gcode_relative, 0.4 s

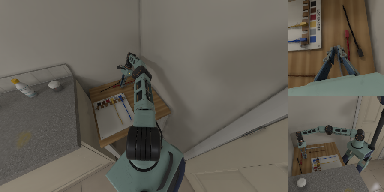R 582 -340 40, 12 48 -87, 97 -24 0, 13. Base. Camera -30 74 691, 41 -51 -76, -78 -63 0

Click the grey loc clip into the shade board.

G91 G1 X-7.2 Y6.7 Z83.9 A-3.3 B0.7 C-0.1 S0.1
